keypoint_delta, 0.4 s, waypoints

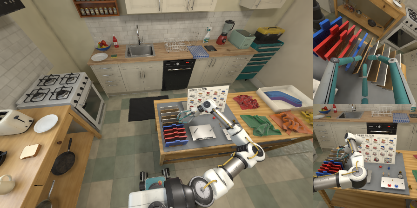R 205 852 463, -70 71 -8, -12 0 99, 24, tips 0 -19 199, 16 9 200, -15 9 200. Base. Camera 992, 0 80 61, 100 1 0

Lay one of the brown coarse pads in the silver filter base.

R489531497498499511501499490t500505500i495497500m505497500
